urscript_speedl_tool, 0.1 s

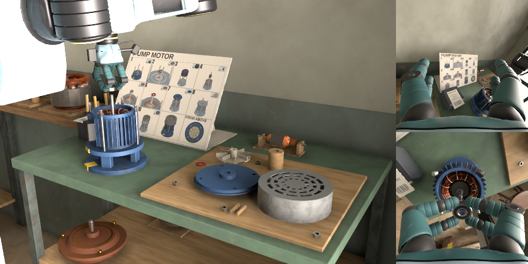R -239 267 1130, 1 100 -1, 52 -1 -85, 7, tips 19 -12 108, 19 12 108, -19 13 108, -19 -12 108. L -516 68 1337, 93 7 35, 36 -32 -88, 112, tips 19 66 131, 19 -66 131, -19 -66 131, -19 66 131. Base. Camera 472, 0 32 95, 100 1 0

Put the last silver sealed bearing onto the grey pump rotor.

speedl(in_tool([0.002, 0.003, 0.009, 0.00, 0.00, 0.00]), a=5) # right
rq_move(246) # right
set_thumb([0.000, 0.000, 0.000]) # right
set_index([0.000, 0.000, 0.000]) # right
set_middle([0.000, 0.000, 0.000]) # right
set_ring([0.000, 0.000, 0.000]) # right
speedl(in_tool([0.000, 0.004, 0.001, 0.00, 0.00, 0.00]), a=5) # left
rq_move(0) # left
set_thumb([0.000, 0.000, 0.000]) # left
set_index([0.000, 0.000, 0.000]) # left
set_middle([0.000, 0.000, 0.000]) # left
set_ring([0.000, 0.000, 0.000]) # left
set_base([0.000, 0.000, 0.00])
